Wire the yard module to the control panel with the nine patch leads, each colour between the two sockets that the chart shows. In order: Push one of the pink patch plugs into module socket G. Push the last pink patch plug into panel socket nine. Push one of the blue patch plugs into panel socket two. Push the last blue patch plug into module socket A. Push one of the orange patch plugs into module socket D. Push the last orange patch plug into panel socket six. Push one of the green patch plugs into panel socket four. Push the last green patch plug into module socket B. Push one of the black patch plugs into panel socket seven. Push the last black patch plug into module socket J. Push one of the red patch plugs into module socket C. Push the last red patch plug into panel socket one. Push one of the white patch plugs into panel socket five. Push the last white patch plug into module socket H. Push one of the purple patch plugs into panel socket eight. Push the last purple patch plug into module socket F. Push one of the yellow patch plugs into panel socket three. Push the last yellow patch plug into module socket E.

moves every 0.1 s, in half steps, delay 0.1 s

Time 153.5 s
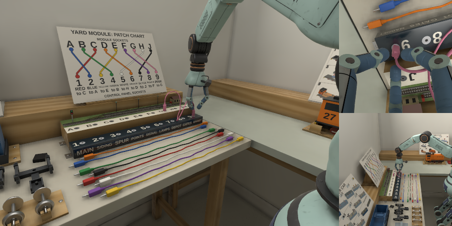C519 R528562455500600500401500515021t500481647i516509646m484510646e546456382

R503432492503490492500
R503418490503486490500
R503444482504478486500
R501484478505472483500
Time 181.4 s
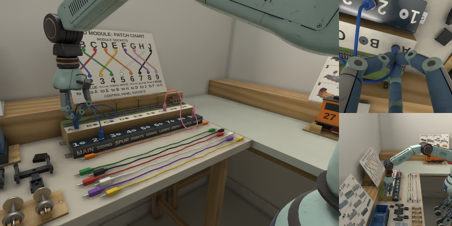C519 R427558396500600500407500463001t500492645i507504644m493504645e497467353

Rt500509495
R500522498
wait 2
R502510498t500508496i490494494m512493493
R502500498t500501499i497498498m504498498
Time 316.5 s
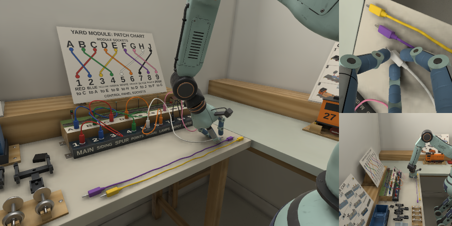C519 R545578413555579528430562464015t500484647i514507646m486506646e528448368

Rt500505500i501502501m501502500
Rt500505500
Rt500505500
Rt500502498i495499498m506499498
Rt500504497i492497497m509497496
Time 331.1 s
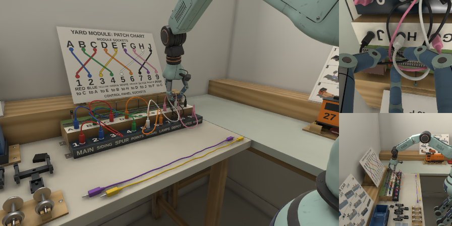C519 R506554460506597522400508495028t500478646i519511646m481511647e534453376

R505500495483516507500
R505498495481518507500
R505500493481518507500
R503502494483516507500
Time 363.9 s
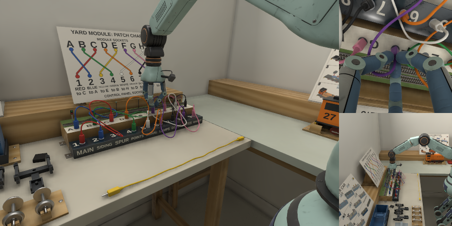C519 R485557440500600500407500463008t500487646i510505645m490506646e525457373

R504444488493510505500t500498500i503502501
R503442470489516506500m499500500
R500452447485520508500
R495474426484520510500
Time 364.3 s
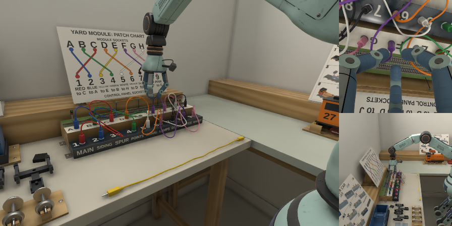C519 R485546435496600494404494472021t500481646i516509647m484509647e529448369

R494494410482522511500
R493504402480522511500
R493506400480522511500
R493506402482522509500
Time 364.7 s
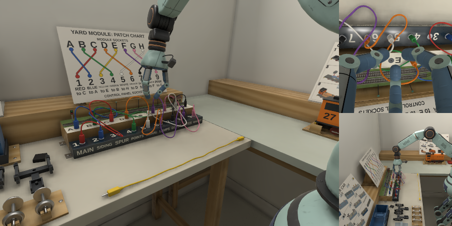C519 R483544415486597483402484489021t500481646i516509647m484509647e532438361

R493506400482522509500
R493506400482520511500
R493504402482518509500
R493504402482518509500
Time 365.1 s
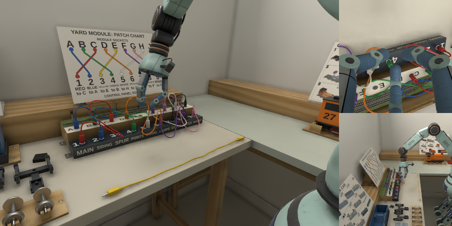C519 R482545395476594475403477505021t500481646i516509647m484509647e534432355

R493506400482518509500
R493510400482520509500
R493516402482520509500
R494532410484520510500
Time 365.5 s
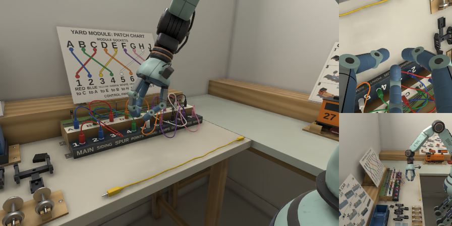C519 R480546373466588468407472523021t500481646i516509647m484509647e537426347

R495546416484518510500
R497560429487516508500
R497566441489514506500
R498558459491510507500
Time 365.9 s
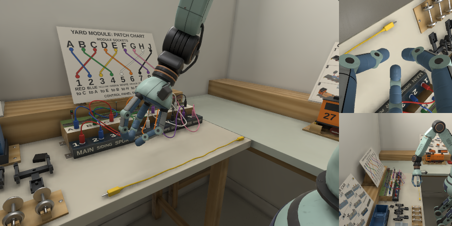C519 R479555355456582464413470539021t500481646i516509647m484509647e534427347

R500544474493508505500
R500524488
R501506496
hold
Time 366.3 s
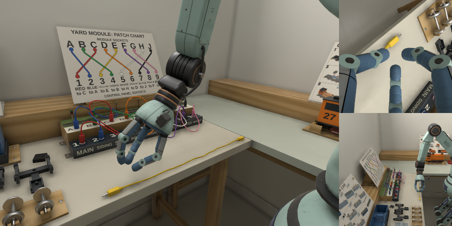C519 R479565348451579463416469545021t500481646i516509647m484509647e528433352

hold
R489512492
R478526483
R471536477
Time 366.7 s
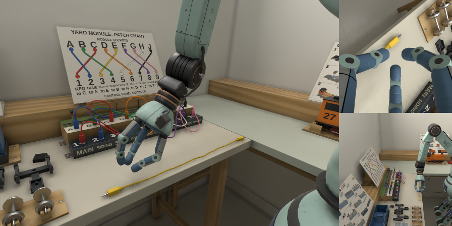C519 R478566348451579463416469545021t500481646i516509647m484509647e527434352

R469538477498502500500
R478532484
R487526490
R497524495
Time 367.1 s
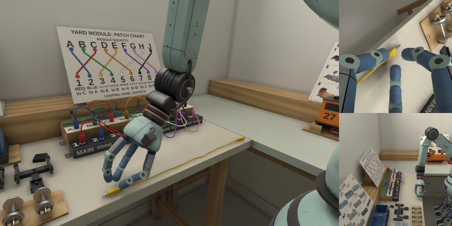C519 R472573343451579462416470546021t500481646i516509647m484509647e520440354

R498522500
R500516500
R500508500t500505500i495497500m505497500
R500508500t500503501m504497500
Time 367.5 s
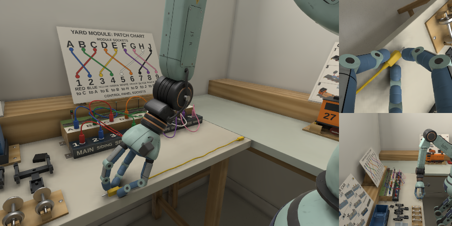C519 R471578342451579462417470546020t500483646i516509647m485509646e517443355

Rt500503501i495497500m504497500
Rt500497501i495497500m499499500
Ri495497500
Ri495497500
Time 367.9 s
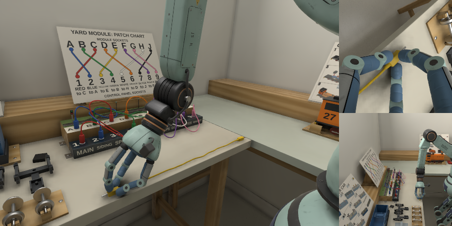C519 R472578342451579462417470546011t500487646i511506647m488509647e517444356

Rt500500501i497498498m502497499
Rt500504499i492496495m507494496
hold
R498504500
R500490500
R500476500t500504498m507495496
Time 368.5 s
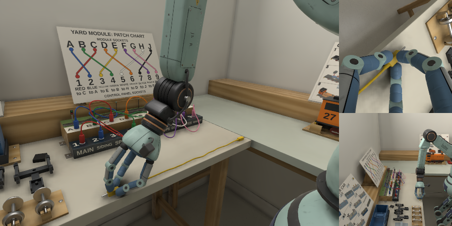C519 R471578342451578462417470546009t500487646i509505646m488508646e517444356

R499468504502498500500t500506497m509494495
R499468508505498497500t500507497i498499500m510493495
R496468512511494492500t500508496i498499499m510492494
R494468515520488487500m509491494
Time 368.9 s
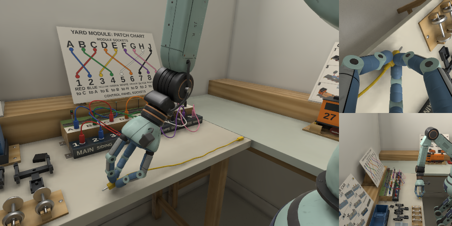C519 R471572343452580463416470545005t500487646i504502644m490508646e520438352

R493466519525486484500
R492464523529484484500t500508496i498498499m509490493
R492462525529484482500t500509495i497498498m511489492
R492462523527486482500t500511494i495497497m512488491
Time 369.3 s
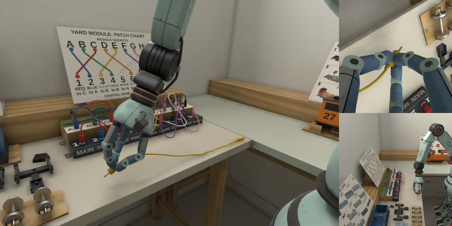C519 R470565348464590474409472531004t500487646i504502644m490508646e524430343

R492462523527486484500m513487491
R492464523527486484500
R493472521524488486500i496497498
R496480516518492489500
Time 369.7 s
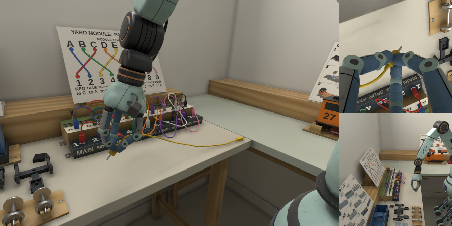C519 R469556354479597492403480514004t500487645i504502644m490507646e527424334

R499488508509496493500t499509495i499499500m510487492
Rt499508496i501500500m508488493
hold
Rt499509495
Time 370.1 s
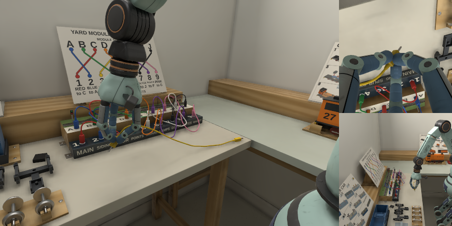C519 R469554356483598498402483510004t500487645i504502644m489507646e528424333

Rt499508496
R499496508504496499500i500500501m508490494
R495488521511494494500t499507497
R491482533518490491500
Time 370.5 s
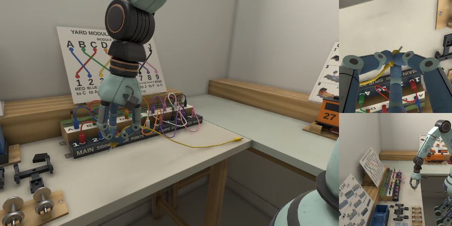C519 R468553357484599500402484508005t500487645i505502645m489507646e528424333

R489476543522488487500t499508496m507490494
R486474552527486484500t499508496
R483476558529484484500t499509496m508490494
R483480560529484484500t499510495i499500499m509489493
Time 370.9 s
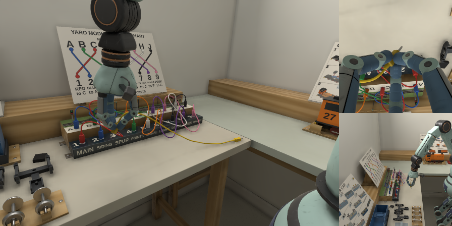C519 R466549366492599513400492498005t500486646i505502645m489507646e526424332

R485484558529484484500t499511494i499499499m510488492
R485490560529484484500t499510495
R484496562531484484500t499510495
R484500562531484484500t499510495
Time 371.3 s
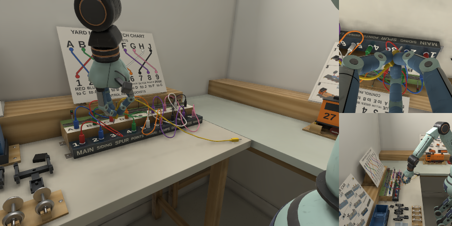C519 R463545380500594533401505485005t500487645i505502645m489507646e522427334

R485504560529484484500
R487520557527486484500
R488542549524488488500
R493558531518490491500
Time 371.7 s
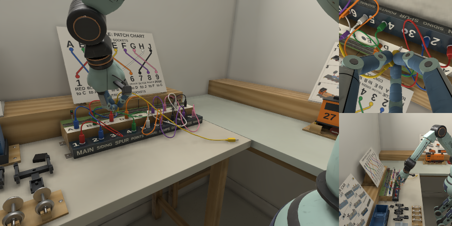C519 R460546394505585552405521476005t500487645i505502645m489507646e514433337

R498568514513494494500
R499562504509496497500
R500548500
R502526500t499507496i501500500m507490494
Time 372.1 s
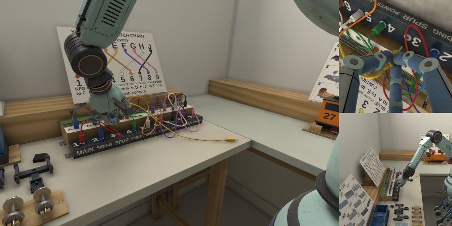C519 R458561399507579561408528473005t500487645i505502645m489507646e505444340

R502510500t499506497m506491495
Rt499506497
Rt500505498i496499497m507495496
Rt500503499i498500499m505497498
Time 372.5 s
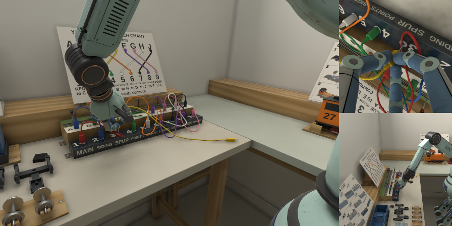C519 R459563399506579561408528473005t500486645i505502645m489507646e504445341

R498502500502500498500i498500499
R494506499508500499500t500505498i498499499m506495497
R492508499512500500500t500506498i496498498m507494496
R492508499512500500500
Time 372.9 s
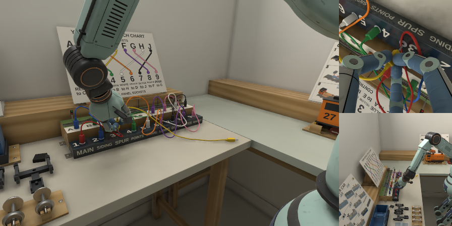C519 R458564399507576564408530474005t500486646i504502644m490508646e502447340

R494508499508500499500m508494495
R496510499t500506497
R501506504
R507502509
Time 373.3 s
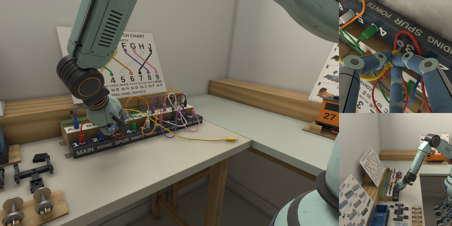C519 R457566399507573568408531476004t500487646i503501643m490508646e500449340

R508502511
R510500514
R512500514
R512500516
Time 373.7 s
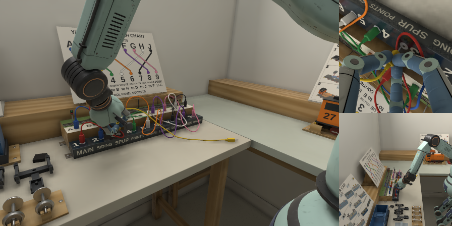C519 R459566401507573568408531476004t500487646i503502643m490508646e501449341

R512500516
R512500514
R509500509
hold
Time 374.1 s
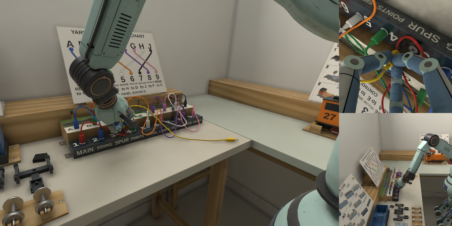C519 R461566405507573568408531476004t500487646i503502643m490508646e503448343

R493498493
R483496479
R484498473
R490500476
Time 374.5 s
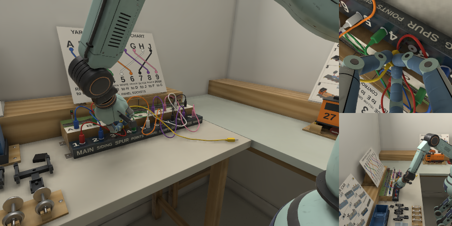C519 R460565403507573568408531476004t500487646i503502643m490508646e502448342

R494500487
hold
R500500498
hold
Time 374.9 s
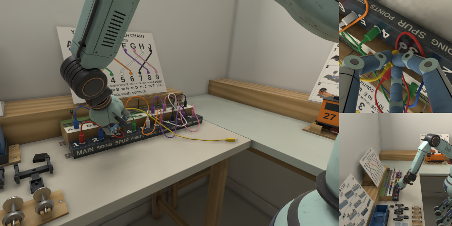C519 R458565400507573568408531476004t500487646i503502643m490508646e501448340

R500500500
R500500502498500500500
R500500502490500500500
R500498502481500503500
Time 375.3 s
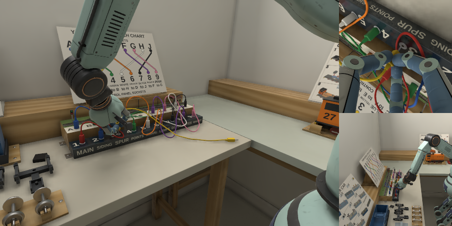C519 R458565399507574567408531475004t500487646i503502643m490508646e502448341

R500498502479500503500
R500498502481500503500
R497500504488500502500
R497504506
